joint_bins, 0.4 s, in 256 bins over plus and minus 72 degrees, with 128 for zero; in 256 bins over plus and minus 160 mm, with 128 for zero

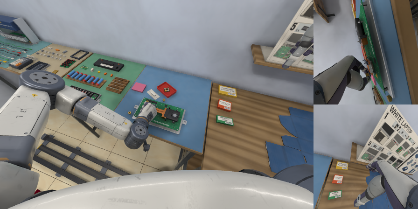R joints 139 82 -102 120 -105 114 -103, 410 -449 367, 0 0 -100, 62 -79 0, 96, tips 15 -12 123, 21 106 124, 4 106 125, -13 107 122, -28 104 102. L joints 82 19 -125 126 -4 -91 46, 470 33 55, 78 39 -50, -45 89 0, 0, tips 16 -39 122, 15 -61 125, 6 -45 63, -10 -42 56, -22 -41 51. Torso joints 681. Base. Head -5 54. Camera 122 -5 563, 59 -5 -81, -9 -100 0

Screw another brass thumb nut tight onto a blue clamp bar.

128 128 128 128 128 128 128 255 128 128 128 128 128 128 128 128 128 128 128 128 128 128 128 129 143 125 132 112 157 120 0 128 128 128 128 128 128 128 128 128 128 128 128 128 128 128 129 128 128 128 128 128
